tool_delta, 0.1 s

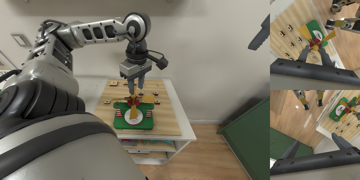R 231 35 110, 0 100 0, -69 0 72, 110. L 5 243 280, 0 100 0, -73 0 -69, 40. Base. Head 46 42. Camera 498, 0 67 74, 100 0 0

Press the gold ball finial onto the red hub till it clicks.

R499500500500500500500 L535482485 B500500500 E500500
